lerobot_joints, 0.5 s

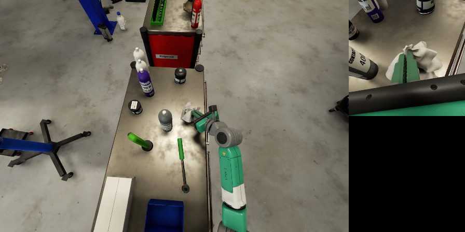R joints -83 -36 89 111 -114 58 -34, 501 -86 1085, 66 48 -57, 59 -81 0, 3. Torso joints 363. Base. Camera 256 4 1651, 36 2 -93, 7 -100 0
{"j1.pos": -83.4, "j2.pos": -35.6, "j3.pos": 89.0, "j4.pos": 110.6, "j5.pos": -114.4, "j6.pos": 58.1, "j7.pos": -33.9, "grip.pos": 3, "t1.pos": 363.4, "forward.pos": 0.0, "left.pos": 0.0, "turn_left.pos": 0.0}

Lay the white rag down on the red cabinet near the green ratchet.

{"j1.pos": -80.8, "j2.pos": -32.6, "j3.pos": 83.6, "j4.pos": 102.7, "j5.pos": -113.5, "j6.pos": 52.4, "j7.pos": -42.8, "grip.pos": 0, "t1.pos": 363.0, "forward.pos": 0.0, "left.pos": 0.0, "turn_left.pos": 0.0}
